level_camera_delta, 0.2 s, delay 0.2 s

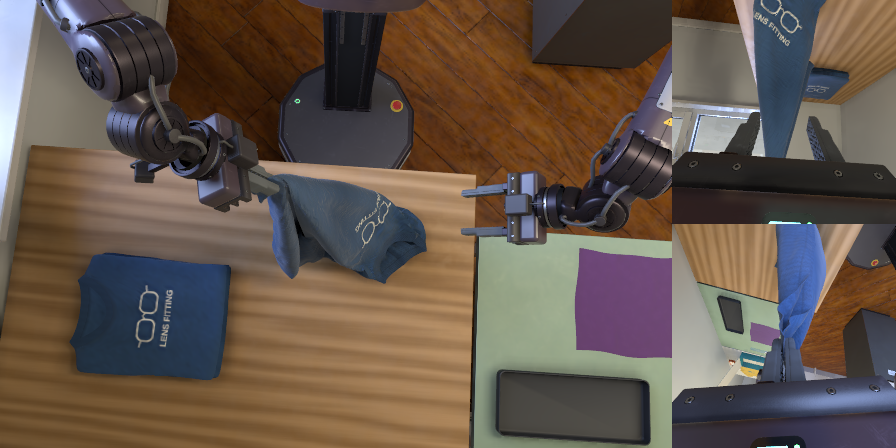R -91 703 159, 51 85 -10, -19 22 96, 3. L 236 851 143, -77 64 4, -5 0 -100, 55. Base. Camera 2074, 1 99 14, 100 -1 0

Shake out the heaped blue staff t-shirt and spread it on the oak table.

R502470498480480514497 L513495499500500508500 B500500500
